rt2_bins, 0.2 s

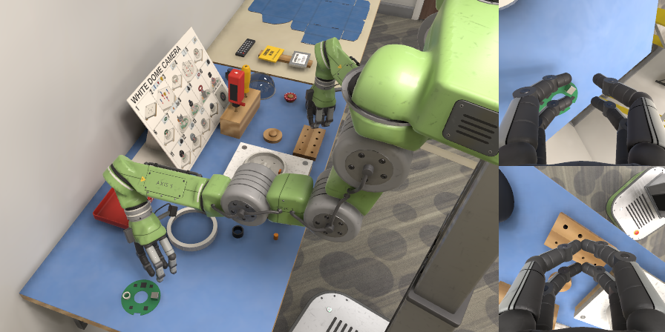R 398 -313 91, 0 1 -100, -77 64 1, 0, tips 18 -7 146, 18 6 146, -18 6 146, -18 -7 146. L 446 366 75, -48 20 -85, -84 17 52, 27, tips 19 22 146, 18 -22 147, -18 -22 146, -18 22 147. Base. Camera -39 723 1042, 38 -57 -72, -82 -57 2

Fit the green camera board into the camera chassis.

0 128 128 128 128 128 128 254 128 128 128 128 128 128 128 128 128 128 128 128 126 131 128 117 120 174 200 128 128 128 128 128 128 128 128 128 128 128 128 128 128 128
